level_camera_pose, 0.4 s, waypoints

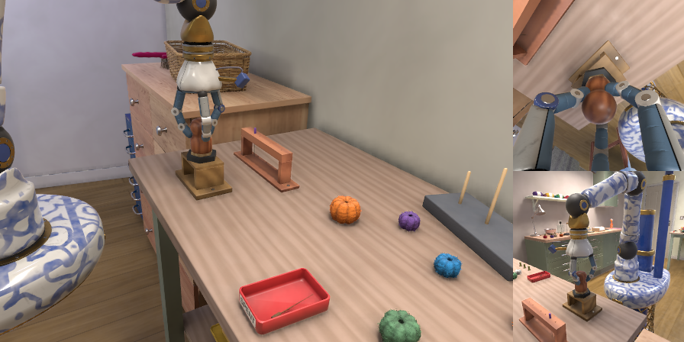R -110 267 748, 0 100 0, -68 0 -73, 29, tips 0 -22 146, 23 6 146, -16 16 146. Base. Camera 391, 1 43 90, 100 -3 0
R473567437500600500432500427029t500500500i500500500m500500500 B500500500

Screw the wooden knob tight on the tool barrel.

R472567437500600500431500428028t500499500i501501500m499501500
